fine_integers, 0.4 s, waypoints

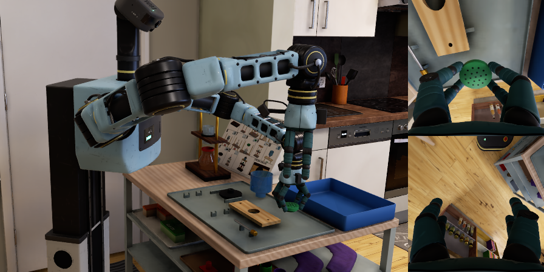R 524 -232 1214, 0 0 -100, 0 100 0, 112, tips 19 -66 131, 19 66 131, -19 66 131, -19 -66 131. L 510 307 912, 1 0 -100, 86 50 1, 40, tips 19 28 130, 19 -29 131, -19 -29 131, -19 27 131. Base. Camera 530 -1257 1509, -20 95 -23, 98 21 3
52431,-23180,121354,2,-31390,1,11170,1857,-6589,13114,1857,6575,13119,-1857,6576,13119,-1857,-6574,13119,51004,30657,91203,15620,27140,51,4036,1907,2771,13031,1857,-2884,13079,-1857,-2887,13100,-1857,2742,13069,0,0,0

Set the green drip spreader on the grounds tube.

52430,-23194,121354,0,-31409,8,11170,1857,-6583,13116,1857,6567,13122,-1857,6567,13122,-1857,-6567,13122,48133,32432,94225,15691,27250,56,2551,1861,1522,12698,1857,-857,12496,-1857,-865,12517,-1857,897,12511,-54,54,4
